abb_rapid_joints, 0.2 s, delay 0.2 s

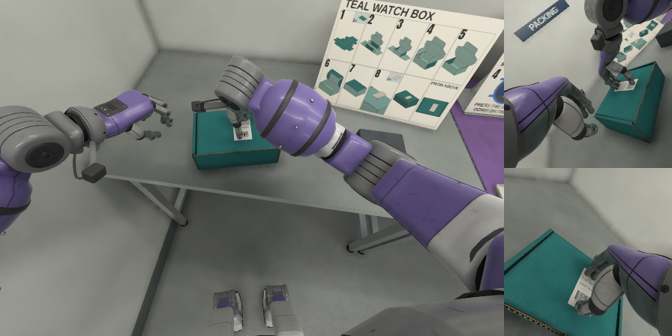R joints 57 15 -55 99 15 -94 53, 492 -9 948, -7 -4 -100, 100 0 -7, 51, tips 15 14 124, 21 79 126, 4 80 125, -13 80 122. L joints 23 60 -21 129 49 -42 6, 436 169 1025, 36 -16 -92, -69 62 -38, 18, tips 15 -30 124, 23 -64 125, 7 -63 126, -10 -40 66. Torso joints 511. Base. Head -6 60. Camera 102 -7 1389, 50 -5 -87, -10 -99 0
T_ROB_R: MoveAbsJ [56.8,14.5,-54.7,98.9,15.4,-94.2,53.4], vmax, fine, tool0;
T_ROB_R: g_MoveTo 50.7;
T_ROB_R: Set_thumb [15.4,13.7,123.9];
T_ROB_R: Set_index [21.4,79.3,125.6];
T_ROB_R: Set_middle [4.0,79.5,125.5];
T_ROB_R: Set_ring [-13.0,79.8,121.9];
T_ROB_L: MoveAbsJ [23.4,60.0,-21.3,129.3,48.6,-42.2,5.9], vmax, fine, tool0;
T_ROB_L: g_MoveTo 18.2;
T_ROB_L: Set_thumb [15.3,-30.2,124.3];
T_ROB_L: Set_index [23.3,-63.8,124.9];
T_ROB_L: Set_middle [6.7,-63.1,125.7];
T_ROB_L: Set_ring [-10.1,-40.2,65.9];
Set_torso [510.7];
Set_base [0.0,0.0,0.0];
Set_head [-5.8,60.2];

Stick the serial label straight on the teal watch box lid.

T_ROB_R: MoveAbsJ [56.1,14.7,-54.9,98.6,15.0,-92.9,53.5], vmax, fine, tool0;
T_ROB_R: g_MoveTo 51.2;
T_ROB_R: Set_thumb [15.4,14.6,124.2];
T_ROB_R: Set_index [20.9,79.5,125.2];
T_ROB_R: Set_middle [4.0,79.6,125.5];
T_ROB_R: Set_ring [-13.0,80.2,121.8];
T_ROB_L: MoveAbsJ [23.6,60.0,-21.3,129.2,48.7,-42.2,5.9], vmax, fine, tool0;
T_ROB_L: Set_thumb [15.8,-30.0,124.4];
T_ROB_L: Set_index [23.2,-63.7,124.9];
T_ROB_L: Set_ring [-10.1,-40.2,66.3];
Set_base [-0.1,0.0,0.0];
